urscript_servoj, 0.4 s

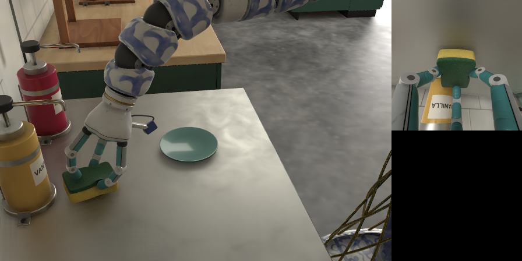R joints -56 15 21 9 29 -21 -62, 887 149 53, 43 19 -88, 5 97 23, 48, tips 0 -38 147, 26 18 147, -23 13 146. Torso joints 809. Camera 772 759 552, -12 -82 -56, -99 14 0
servoj([-0.9814, 0.2700, 0.3743, 0.1523, 0.5020, -0.3600, -1.0827])
rq_move(169)
set_thumb([0.000, -0.038, 0.147])
set_index([0.026, 0.018, 0.147])
set_middle([-0.023, 0.013, 0.146])
set_torso([0.809])

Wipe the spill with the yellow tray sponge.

servoj([-0.9756, 0.2826, 0.3648, 0.1345, 0.4787, -0.3463, -1.1057])
rq_move(195)
set_thumb([0.000, -0.035, 0.147])
set_index([0.024, 0.014, 0.147])
set_middle([-0.024, 0.014, 0.146])
